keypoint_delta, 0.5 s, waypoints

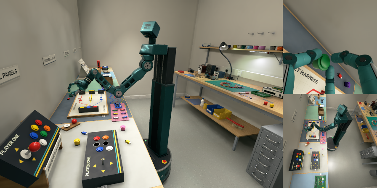R -558 395 1126, -86 51 -7, -32 -43 84, 25, tips 0 -27 152, 10 6 147, -21 12 151. Base. Camera 553, 1 33 94, 100 -4 0

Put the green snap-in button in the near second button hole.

R613479383527494440518507404t500510496i500500499m512493495 B500500500
